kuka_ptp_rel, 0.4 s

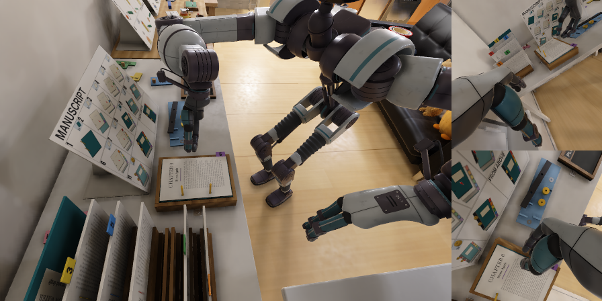R joints 116 31 -76 118 -99 95 23, 662 53 83, 38 62 -69, -31 -62 -72, 16, tips 22 40 153, 30 77 155, 6 76 155. L joints 95 117 -56 132 107 -49 -5, 475 479 157, 0 0 -100, -92 39 0, 119, tips 22 14 152, 30 -130 154, 6 -130 154. Torso joints 284. Base. Camera 820 481 614, -37 -52 -77, -86 50 8

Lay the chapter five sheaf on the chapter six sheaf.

R: PTP_REL {A1 1.43, A2 -0.09, A3 0.05, A4 -0.18, A5 2.31, A6 2.98, A7 0.02}
R: GRIP(15.9)
